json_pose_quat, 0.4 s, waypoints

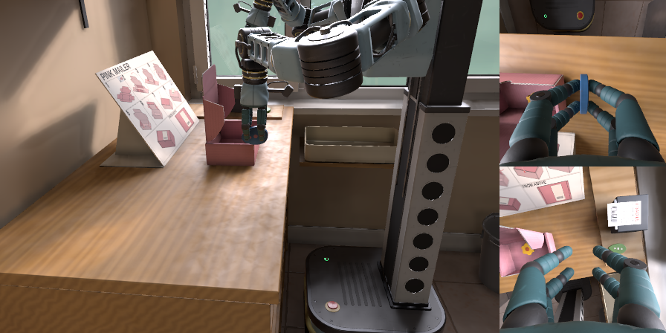R 422 -225 1010, 31 -7 -95, -21 -98 1, 28, tips 19 -22 131, 19 22 131, -19 22 131, -19 -22 131. L 373 176 859, 3 -6 -100, 0 100 -6, 4, tips 19 12 130, 19 -9 130, -19 -9 130, -19 11 130. Base. Camera 284 1083 1181, 10 -90 -41, -99 -10 -3
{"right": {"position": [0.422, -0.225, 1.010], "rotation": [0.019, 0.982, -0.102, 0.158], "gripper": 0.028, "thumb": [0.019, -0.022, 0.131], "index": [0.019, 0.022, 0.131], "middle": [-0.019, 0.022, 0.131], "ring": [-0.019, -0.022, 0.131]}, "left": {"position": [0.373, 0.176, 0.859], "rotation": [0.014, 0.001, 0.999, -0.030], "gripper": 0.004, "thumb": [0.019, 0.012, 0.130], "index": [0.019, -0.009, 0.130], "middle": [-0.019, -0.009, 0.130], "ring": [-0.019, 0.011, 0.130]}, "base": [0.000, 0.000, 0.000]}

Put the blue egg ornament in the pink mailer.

{"right": {"position": [0.421, -0.227, 1.009], "rotation": [0.018, 0.982, -0.102, 0.158], "middle": [-0.019, 0.023, 0.131]}, "left": {"position": [0.419, 0.080, 0.850], "rotation": [0.026, -0.001, 0.984, 0.174], "gripper": 0.000, "thumb": [0.019, -0.001, 0.124], "index": [0.019, 0.011, 0.120], "middle": [-0.019, 0.012, 0.119], "ring": [-0.019, -0.010, 0.119]}}
